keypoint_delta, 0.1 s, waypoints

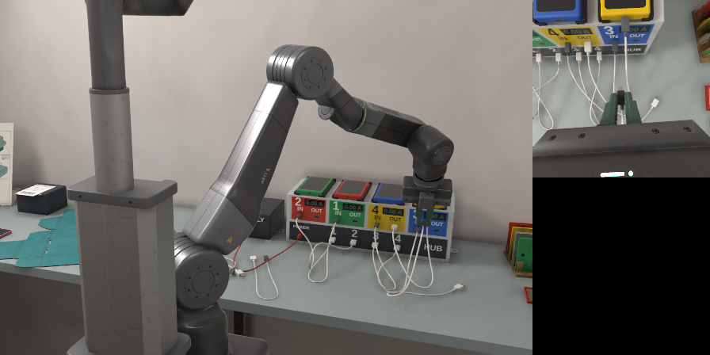R 392 480 1347, 10 91 41, 97 0 -24, 11. Base. Camera 641, 0 27 96, 100 -1 0

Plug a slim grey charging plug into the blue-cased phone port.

R474491547509500498488500504 B500500500
